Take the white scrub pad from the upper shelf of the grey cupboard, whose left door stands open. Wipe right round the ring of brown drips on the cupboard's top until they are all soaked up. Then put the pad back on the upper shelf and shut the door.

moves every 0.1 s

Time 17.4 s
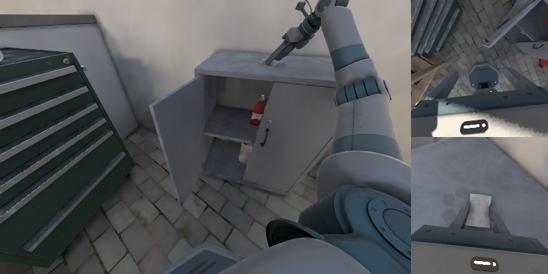C541 R589546452469577556588500548054e617545346 L448491334500600500588500547128e440460257

R477497526e470489520
R473495520e473491517
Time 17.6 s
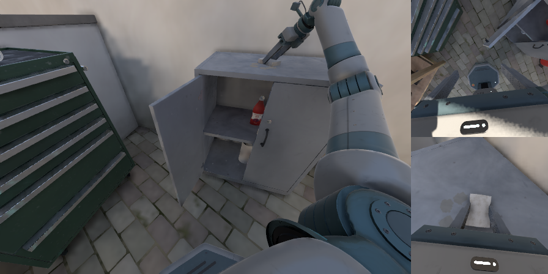C542 R583542453469577556587500548054e610539347 L445487330500600500588500547128e438456254

R471485509
R472473497
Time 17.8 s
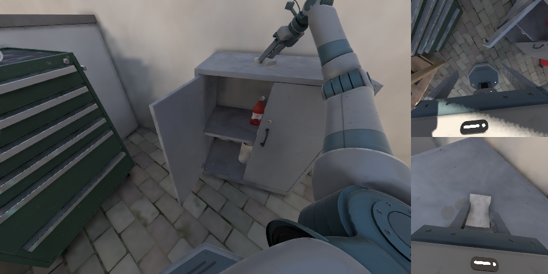C541 R581545459469577556588500548054e609541352 L448491334500600500588500547128e440460257

R481460481
R491452469
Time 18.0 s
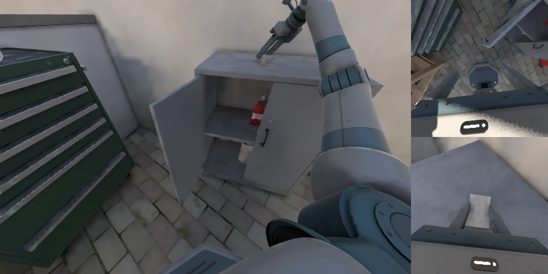C542 R574536454470577557588499548054e604535349 L445487330500600500588500547128e438456253

R499455467
R502464471
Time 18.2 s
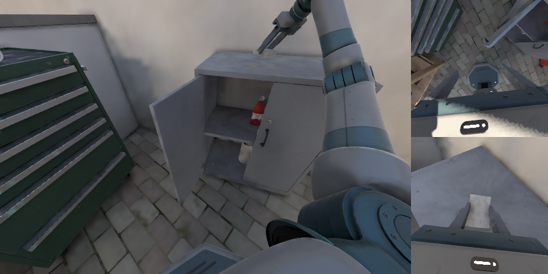C542 R574528449470576557588499548054e605533348 L445487330500600500588500547128e438456253

R502477481
hold
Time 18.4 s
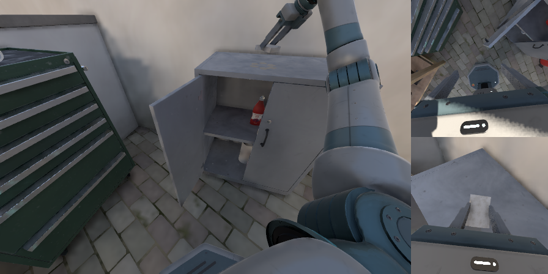C542 R574524446470576557588499548054e606532348 L445487330500600500588500547128e438456254

hold
hold
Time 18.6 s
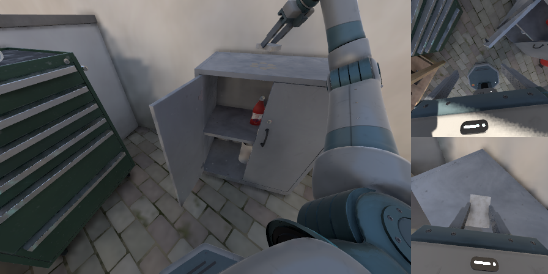C542 R574523445470576557588499548054e606531348 L445487330500600500588500547128e438456254

hold
hold
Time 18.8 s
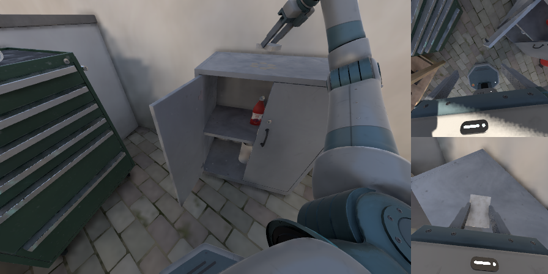C542 R574523445470576557588499548054e606531348 L445487330500600500588500547128e438456254

hold
R493498489
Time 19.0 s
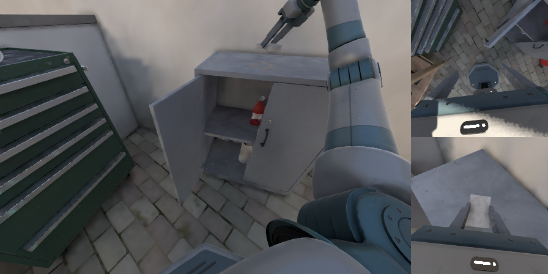C542 R574523445470577557588499548054e606531348 L445487330500600500588500547128e438456253

R485498477
R475498462e517511491
